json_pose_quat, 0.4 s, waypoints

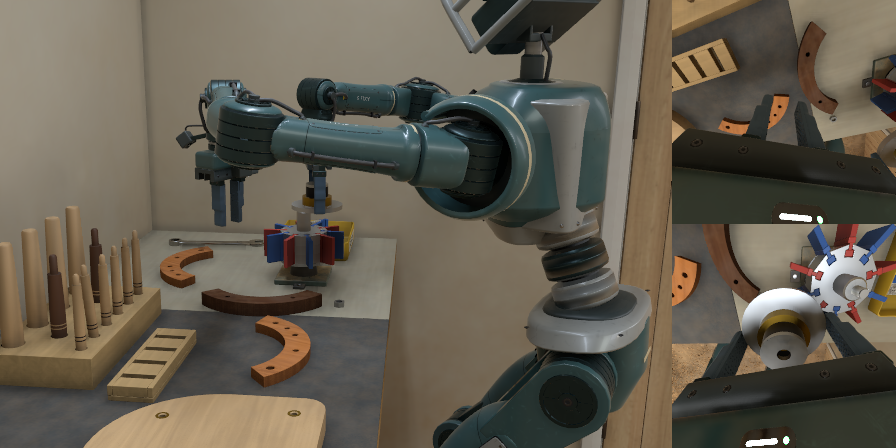R 438 3 929, 0 0 -100, 60 -80 0, 99. L 489 217 936, 0 1 -100, -10 -99 -1, 30. Base. Camera -347 1281 1271, 49 -84 -25, -86 -50 1
{"right": {"position": [0.438, 0.003, 0.929], "rotation": [0.002, -0.949, -0.317, 0.002], "gripper": 0.099}, "left": {"position": [0.489, 0.217, 0.936], "rotation": [0.004, -0.999, 0.051, 0.001], "gripper": 0.030}, "base": [0.000, 0.000, 0.000]}

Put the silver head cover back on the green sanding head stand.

{"right": {"position": [0.500, -0.054, 0.944], "rotation": [0.002, -0.934, -0.358, 0.001], "gripper": 0.087}, "left": {"position": [0.489, 0.218, 0.936]}}
